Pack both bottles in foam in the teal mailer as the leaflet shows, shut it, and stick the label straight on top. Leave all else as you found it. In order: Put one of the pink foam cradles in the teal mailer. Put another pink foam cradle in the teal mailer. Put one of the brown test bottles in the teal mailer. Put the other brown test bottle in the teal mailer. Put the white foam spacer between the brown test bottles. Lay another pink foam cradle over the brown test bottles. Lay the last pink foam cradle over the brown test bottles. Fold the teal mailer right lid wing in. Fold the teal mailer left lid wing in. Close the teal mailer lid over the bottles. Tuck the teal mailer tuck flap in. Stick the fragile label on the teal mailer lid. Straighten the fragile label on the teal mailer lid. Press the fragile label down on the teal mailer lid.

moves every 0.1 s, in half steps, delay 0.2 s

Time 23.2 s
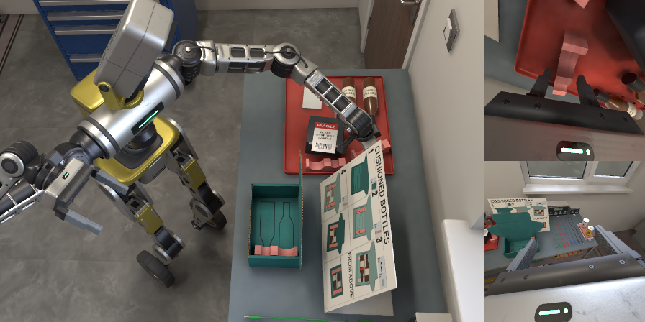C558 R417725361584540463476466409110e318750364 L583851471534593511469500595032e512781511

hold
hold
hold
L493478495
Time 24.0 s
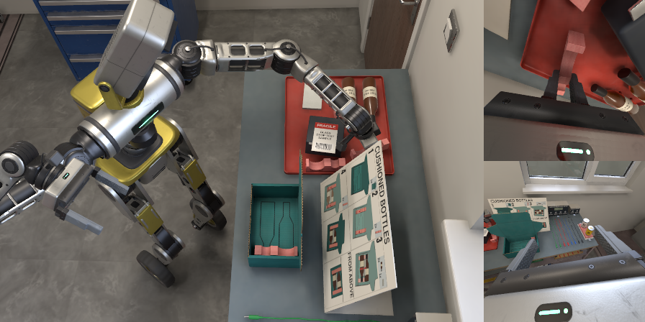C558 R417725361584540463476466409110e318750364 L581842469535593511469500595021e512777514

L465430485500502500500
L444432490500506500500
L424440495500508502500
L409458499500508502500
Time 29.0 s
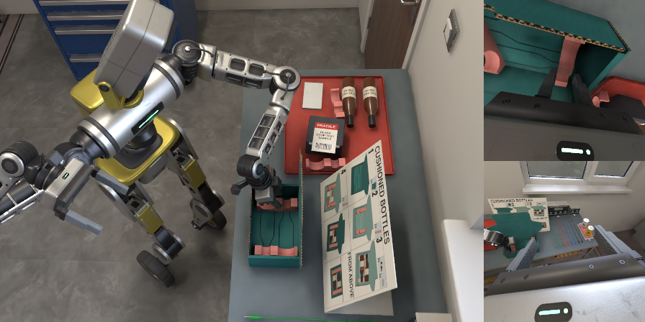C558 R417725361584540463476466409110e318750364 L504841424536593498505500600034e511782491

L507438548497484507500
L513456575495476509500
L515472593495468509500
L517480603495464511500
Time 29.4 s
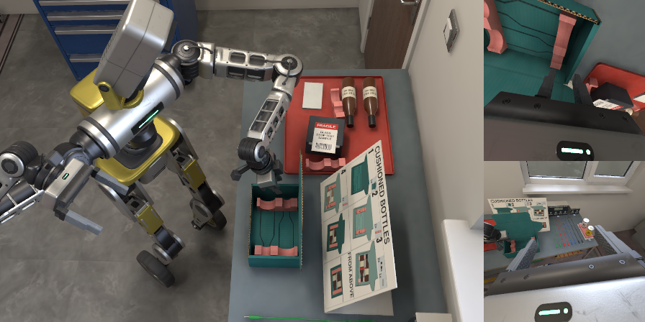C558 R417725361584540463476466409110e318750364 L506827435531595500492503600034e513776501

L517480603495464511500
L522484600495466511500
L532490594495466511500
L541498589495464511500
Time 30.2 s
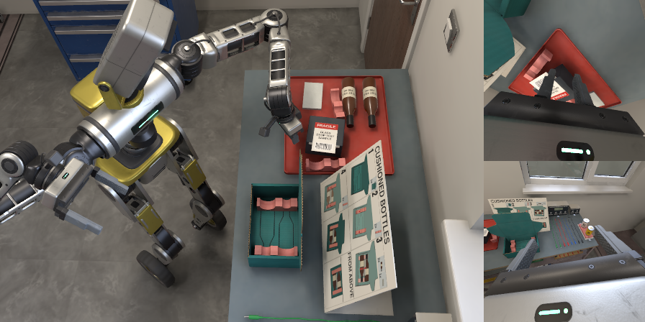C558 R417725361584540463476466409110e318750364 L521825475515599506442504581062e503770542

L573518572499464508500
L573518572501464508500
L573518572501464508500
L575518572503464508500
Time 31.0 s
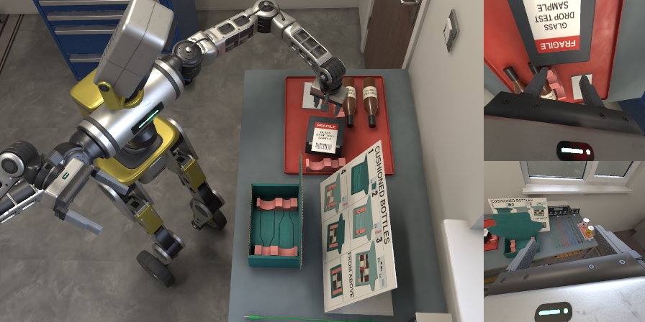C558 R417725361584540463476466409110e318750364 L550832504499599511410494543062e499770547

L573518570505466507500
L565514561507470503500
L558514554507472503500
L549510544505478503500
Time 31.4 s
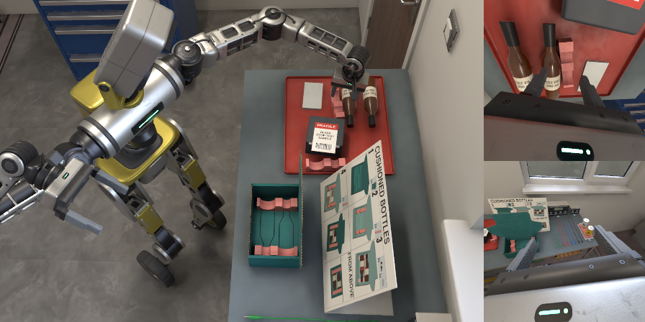C558 R417725361584540463476466409110e318750364 L565836519490599513402488518062e504772539

L527506522502488502500
hold
hold
hold
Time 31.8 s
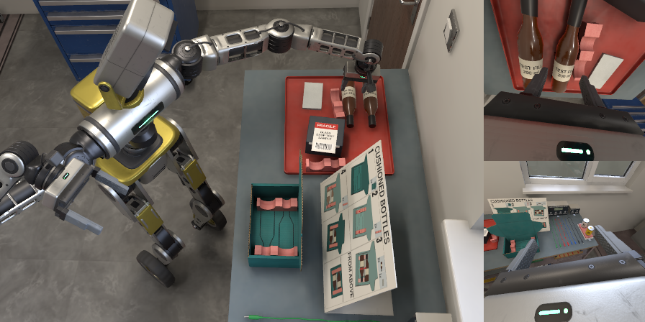C558 R417725361584540463476466409110e318750364 L572837525487598513401486507062e509774530

L496526503
L493552505
L493562507
L495554505
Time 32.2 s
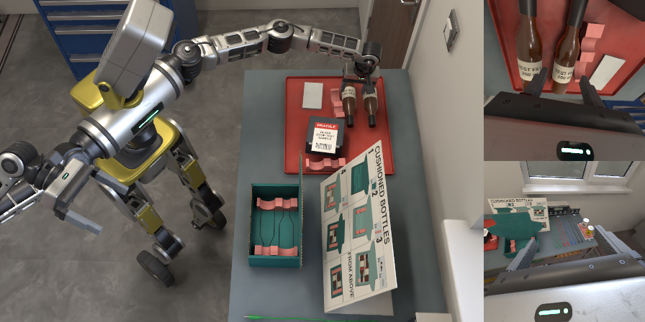C558 R417725361584540463476466409110e318750364 L571843526487598514401486508062e508776530

L495540505
L497528505
L498516502
L500508500500500500460
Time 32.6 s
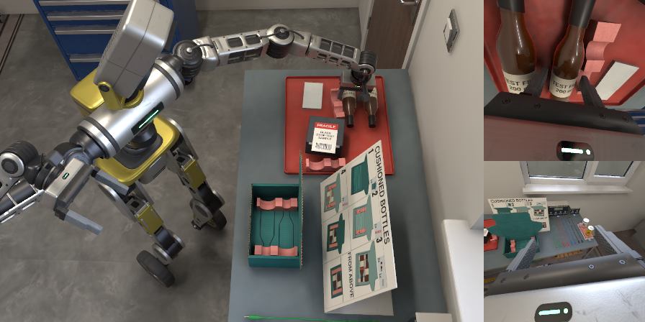C558 R417725361584540463476466409110e318750364 L570852527487598514401486508062e508779529

L500504500500500500460
L500502500500500500460
L500502500500500500490
L500502500500500500490
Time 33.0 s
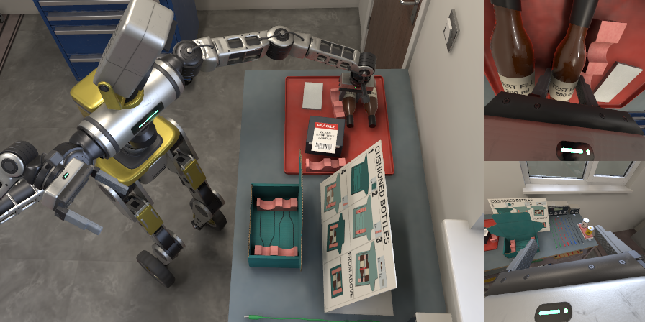C558 R416725361584540463476466409110e318750364 L570853527487598514401486508046e508780529

L500502500500500500490
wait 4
L504472499
L510442501
L514422500
L510418499
L499412496
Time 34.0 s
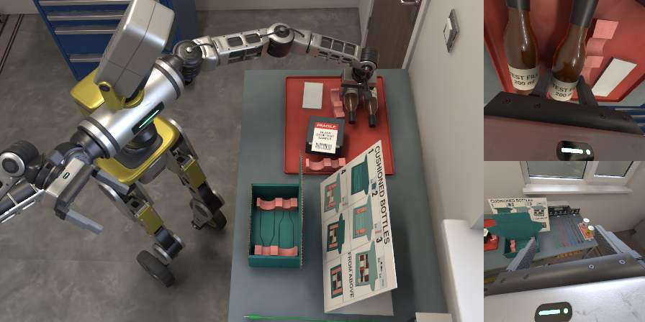C558 R417725361584540463476466409110e318750364 L572841527487598514401486508046e508776529

L484408490
L464406485
L447406479
L435410473
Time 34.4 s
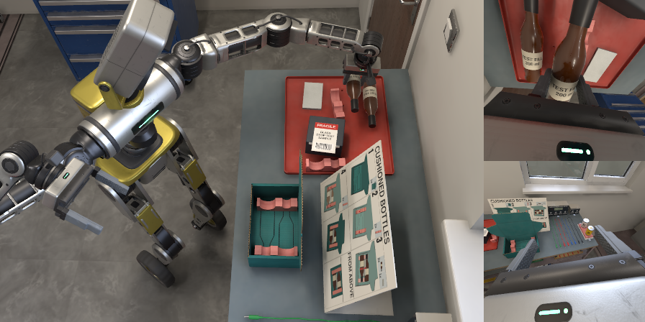C558 R417725361584540463476466409110e318750364 L569825525487598514401486508046e506769537

L430420462
L425444444
L421470428498502502500
L422486418498512500500
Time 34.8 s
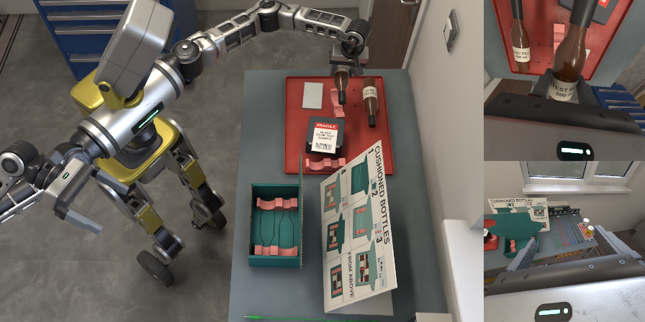C558 R417725361584540463476466409110e318750364 L554809517488598514401487508046e500766546

L426494418496524499500
L435498427494532499500
L445500437494538499500
L452500444494540499500
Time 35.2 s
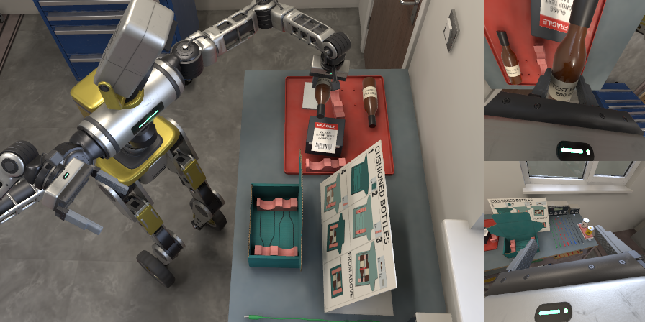C558 R417725361584540463476466409110e318750364 L539807501491599514403488523046e498766548

L456498448494540499500
L456498450494538499500
L456498450494538499500
L456498450495538497500e512496486
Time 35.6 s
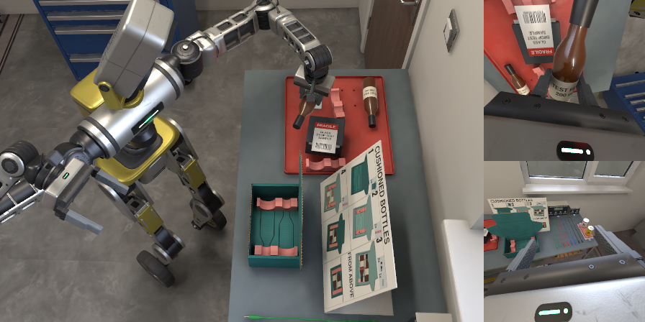C558 R417725361584540463476466409110e318750364 L528807488497599511416492553046e499766547

L456498450495540497500e514496482
L456496450497540496500e517498477
L457496452497538496500e518500473
L456496450497538496500e520500471
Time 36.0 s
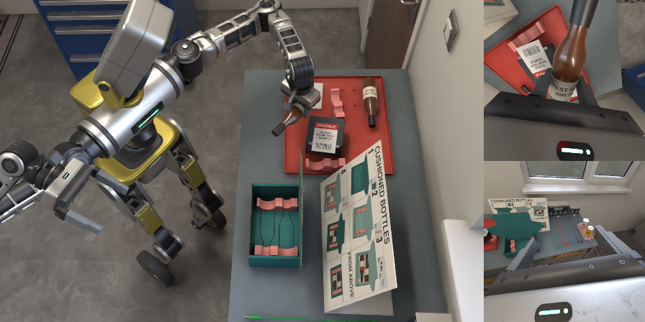C558 R417725361584540463476466409110e318750364 L520807479502600509432495573046e502766543

L456498450497538496500e521500467
L457498452499538496500e521500463
L457498452499538494500e520498459
L457496452499538494500e518498455
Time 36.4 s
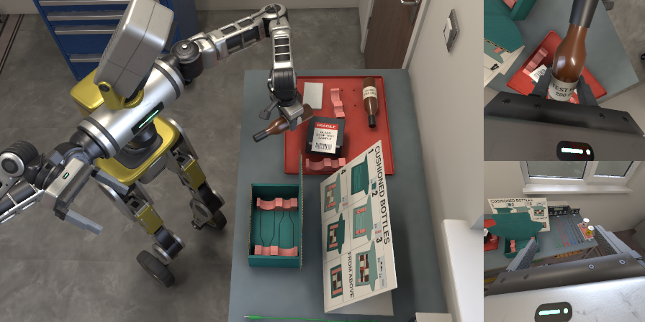C558 R417725361584540463476466409110e318750364 L511807468507600506455498589046e506766536

L457496452499538494500e521498449
L457496452501538496500e518498445
L456498450501540494500e519498439
L456498450503540493500e517496435
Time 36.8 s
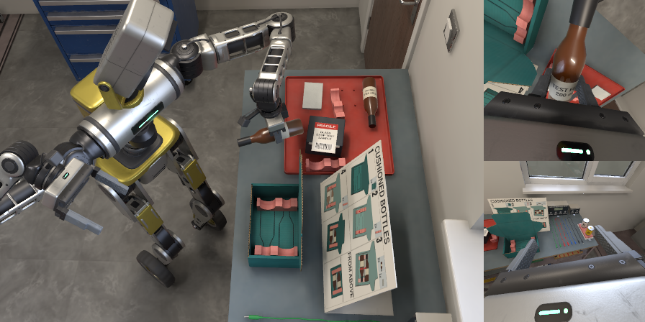C558 R417725361584540463476466409110e318750364 L501806458513599503482499598046e511765525

L457496452503538493500e513484434
L457496452503538493500e508474432
L457496452503538493500e507476434
L456496450503538493500e502470431
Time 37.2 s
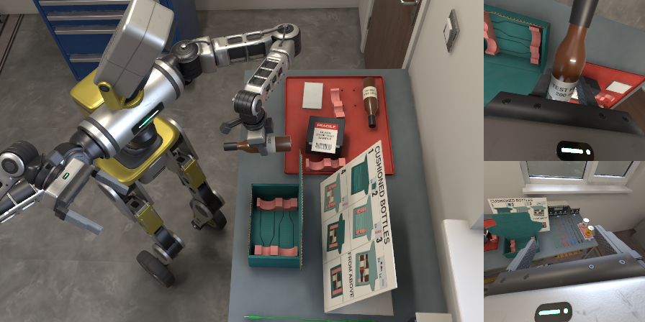C558 R417725361584540463476466409110e318750364 L492806447519598501511497599046e514762511

L459498451503538493500e496470430
L463498451505538491500e494478428
L469500452505536491500e492492432
L477504455507536491500e491494441
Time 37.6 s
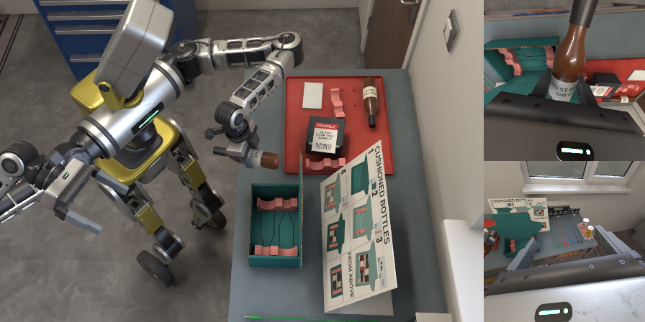C558 R417725361584540463476466409110e318750364 L483806437524597498538492592046e513757496

L486510456507538491500e491496451
L494512456507538491500
L504514457509536491500
L512518458509536491500
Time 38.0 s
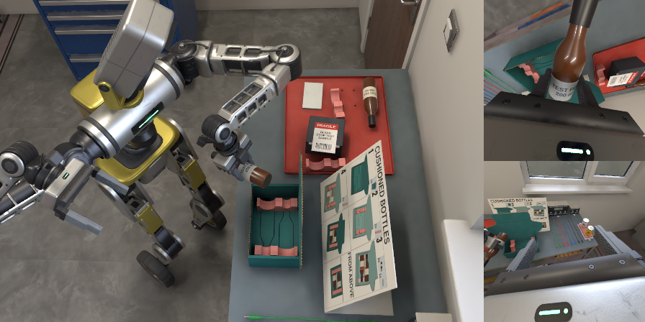C558 R417725361584540463476466409110e318750364 L480808427530595496561485577046e511757484

L520522459509536491500
L529526460509536491500
L537528460510536488500
L541528462510536488500
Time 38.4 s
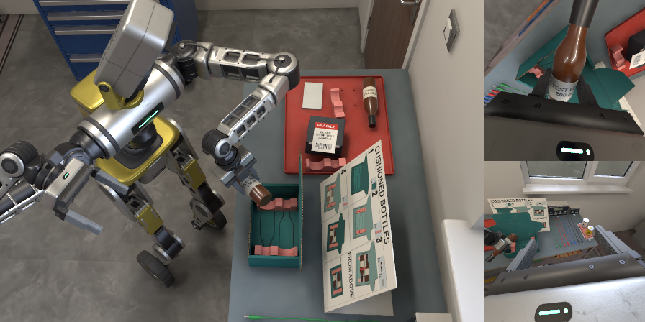C558 R417725361584540463476466409110e318750364 L484814418535594494578475557046e510758478

L541528462510536488500
L543530462511536490500
L543530462511536490500
L543530462510536488500
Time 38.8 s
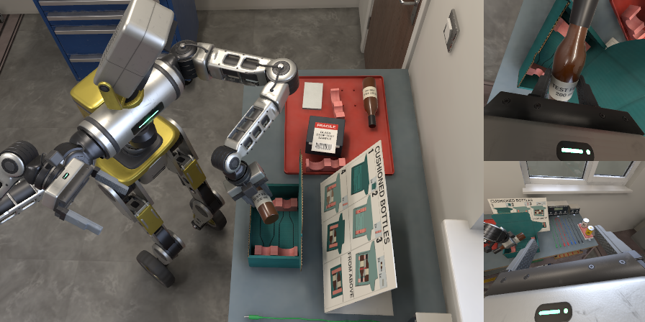C558 R417725361584540463476466409110e318750364 L493820409540591491588464532046e509760475

L541530462510536488500
L543530462510536488500
L539528464508534489500
L523516477505520493500
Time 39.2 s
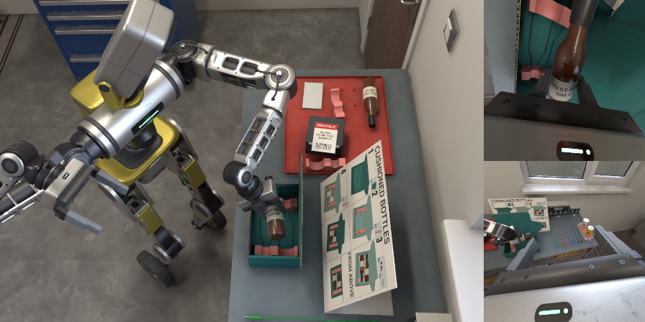C558 R417725361584540463476466409110e318750364 L503828401544589488590456504046e508762472

hold
L500496500
hold
hold
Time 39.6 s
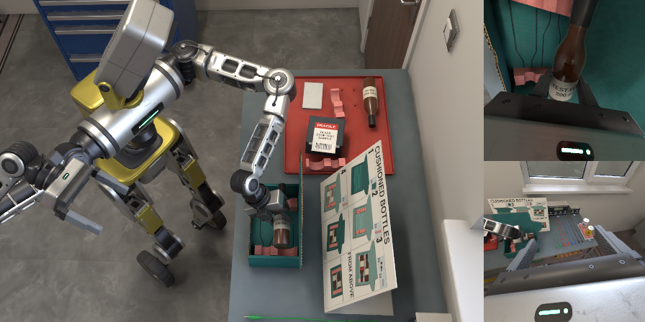C558 R417725361584540463476466409110e318750364 L506830398546588486588453495046e507763471

hold
L502522500500502500500
L508548499502502500500
L510564501
L508562499
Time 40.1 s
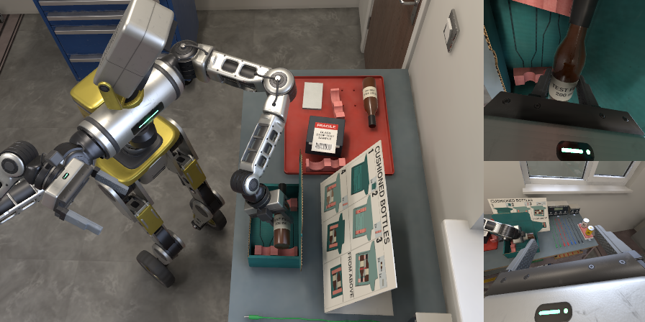C558 R417725361584540463476466409110e318750364 L507833398546588486588453494046e507766470

L506550499
L504538501
L504528501
L502522500
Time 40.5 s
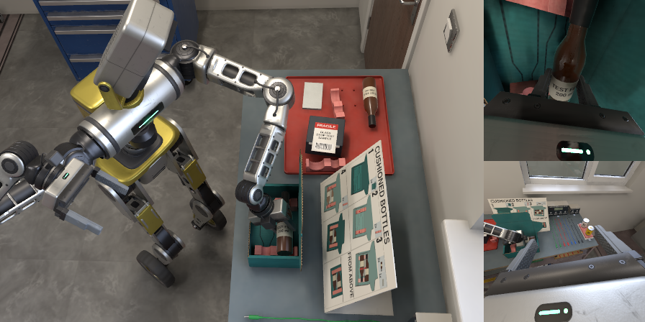C558 R417725361584540463476466409110e318750364 L509847398546588486588453494046e506772469

L502510500
L500504500500500500510
L500500500500500500505
hold
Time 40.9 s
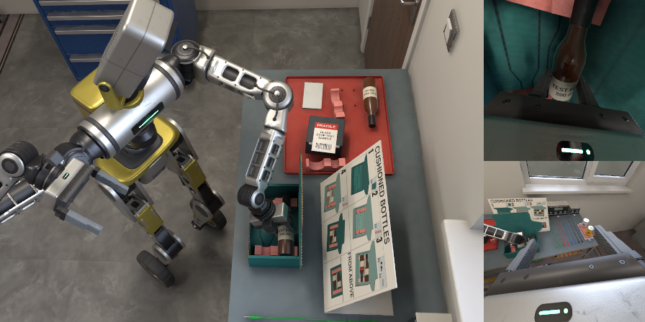C558 R417725361584540463476466409110e318750364 L509850398546588486588453494046e506774469

hold
hold
hold
L486474502
L472448502
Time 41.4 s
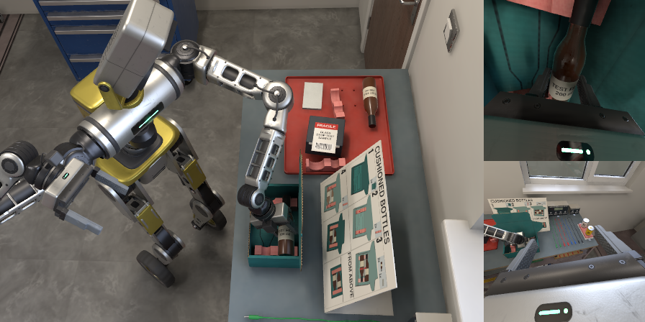C558 R417725361584540463476466409110e318750364 L509850398546588486588453494051e506774469

L466434501
L466436503
L466434503500498500500
L469438510498494500500
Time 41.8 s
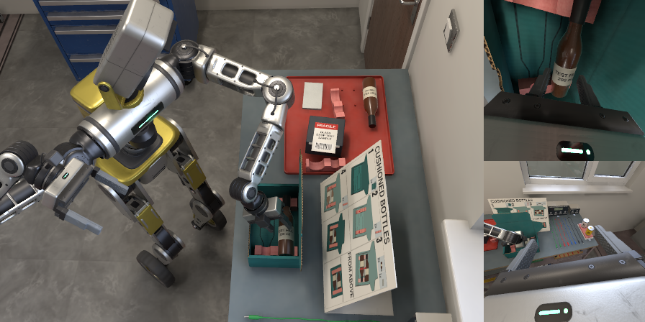C558 R417725361584540463476466409110e318750364 L502836399546588486588453494051e506767469

L481454533494482503500
L498472557491472505500
L510488567487466508500
L514498569485464508500
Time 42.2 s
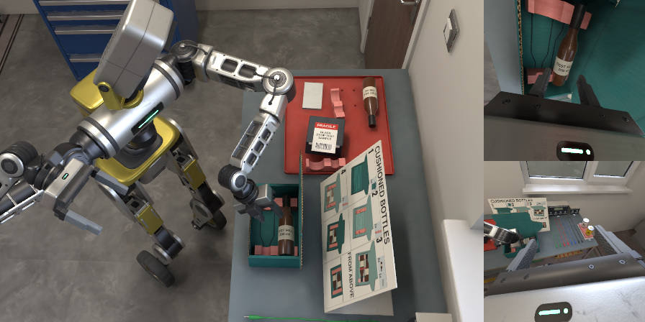C558 R417725361584540463476466409110e318750364 L499827407545588488589456510051e508762473

L516502568487464506500
L516502568487466506500
L516502568487466506500
L516500568487464506500
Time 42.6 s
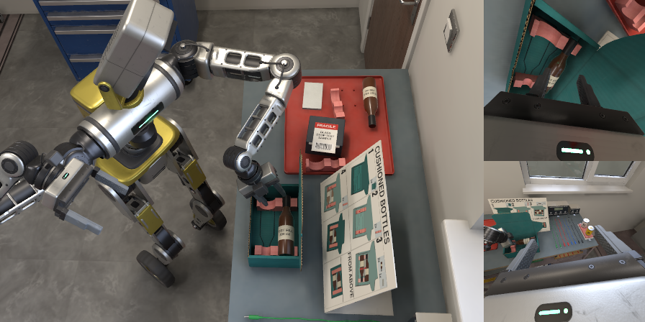C558 R417725361584540463476466409110e318750364 L501827420544589489586462534051e512763487

L514500569487464506500
L514500569487466508500
L516500568489466506500
L516502568489464506507
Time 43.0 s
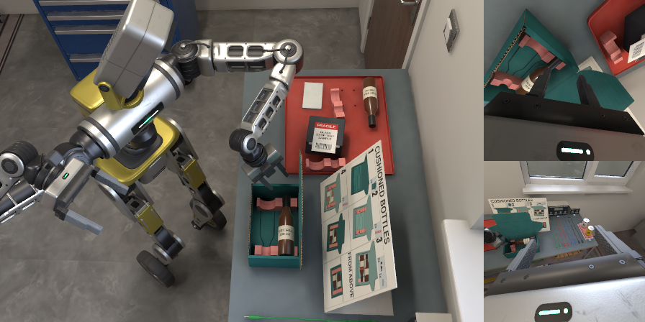C558 R417725361584540463476466409110e318750364 L505827436542590492574472561051e514764502

L516502568489464506500
L516500568489464506500
L520500566488464504500
L523502563488464504500
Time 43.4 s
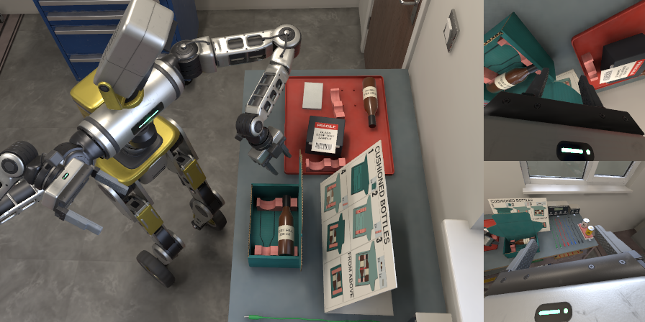C558 R417725361584540463476466409110e318750364 L508827449540591494558479579058e512766519

L527504561488464504500
L531504558488464504500
L534504556488464504500
L540504553488464504500
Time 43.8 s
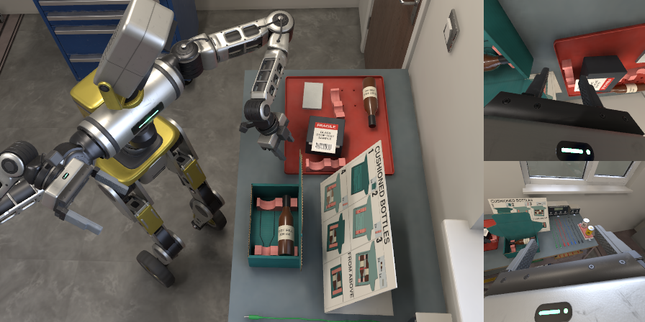C558 R417725361584540463476466409110e318750364 L514828462539592497535488593058e507767534

L546506550488464504500
L547506548488464502500
L551506547490464501500
L553506545490464501500
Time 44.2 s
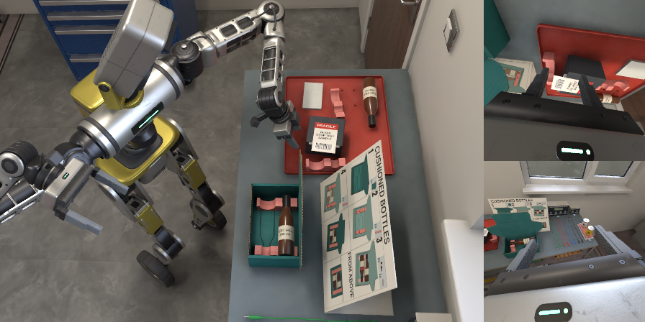C558 R417725361584540463476466409110e318750364 L523829473537593499509498600058e501767545

L553508545490464503500
L551508545490464503500
L551506545488464502500
L553506545488464502500
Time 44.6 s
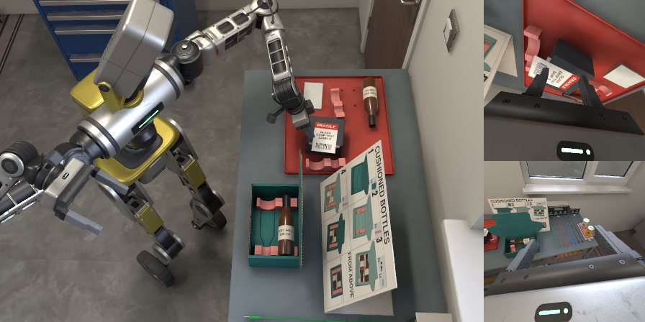C558 R417725361584540463476466409110e318750364 L534830483535594502482505598058e496767551

L553508545490464501500
L553508545490464501500
L551506545490464499500
L553506545490464499500
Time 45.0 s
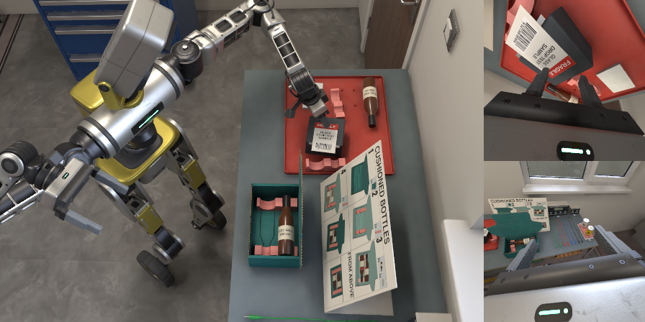C558 R417725361584540463476466409110e318750364 L545832493533594503456512589058e494767554

L553506545490462499500
L553506545492462499500
L551508545492464499500
L553508545492464499500
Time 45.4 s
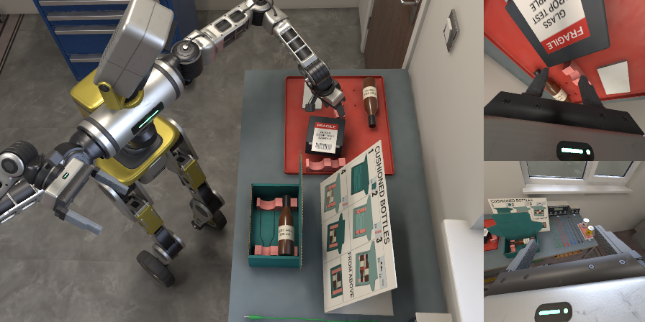C558 R417725361584540463476466409110e318750364 L557833503532595506434518573058e494767554

L553506545492464499500
L553506543492464499500
L551506543490462499500
L551506545492462499500
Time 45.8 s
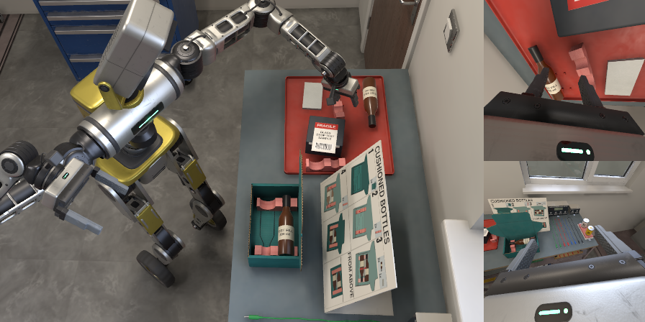C558 R417725361584540463476466409110e318750364 L568835512530595508417522551058e496768552

L553508545492464499500e521498477
L553508545492464499500e520498473
L553506545492462499500e523502466
L548506542492466499500
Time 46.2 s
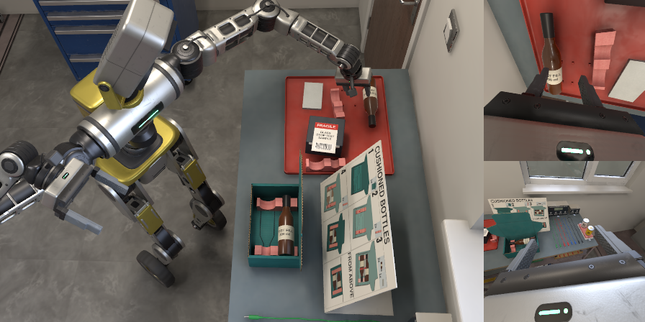C558 R417725361584540463476466409110e318750364 L579837522528596510406525524058e500768546

L530502526496480499500
hold
hold
L500500500
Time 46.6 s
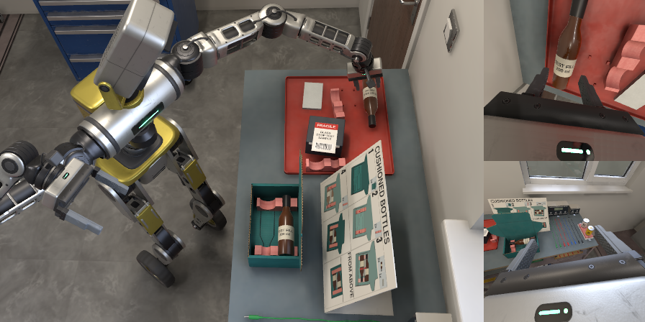C558 R417725361584540463476466409110e318750364 L585837528526596511404526508058e503769541

hold
L502506500500498500500
L507526503
L513548506
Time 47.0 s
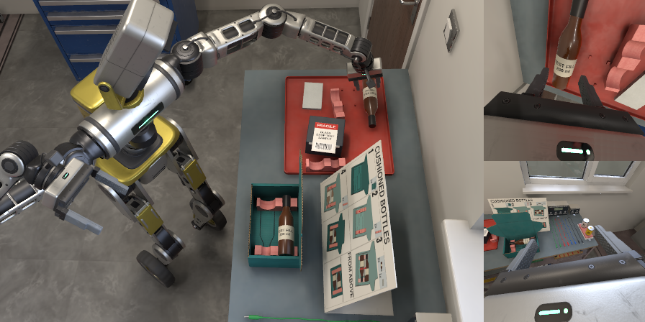C558 R417725361584540463476466409110e318750364 L586838528527596511404526508058e503769541

L515558506
L513554506
L511540505
L508526503
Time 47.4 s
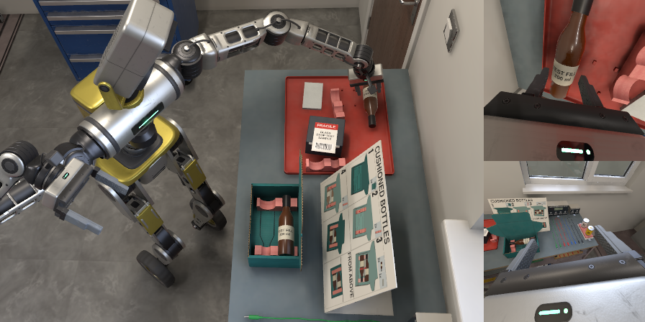C558 R417725361584540463476466409110e318750364 L589850529526596511404526507058e506774535

L504514501
L502506502500500500460
L502504500500500500460
L502504500500500500460
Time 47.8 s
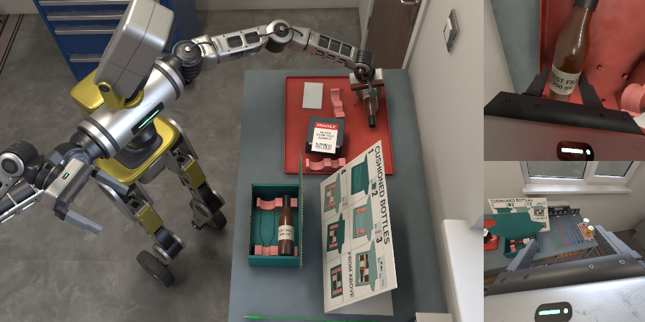C558 R417725361584540463476466409110e318750364 L589853529526596511404526507058e507776532

L500504500500500500490
L500504500500500500490
L500504500500500500490
hold
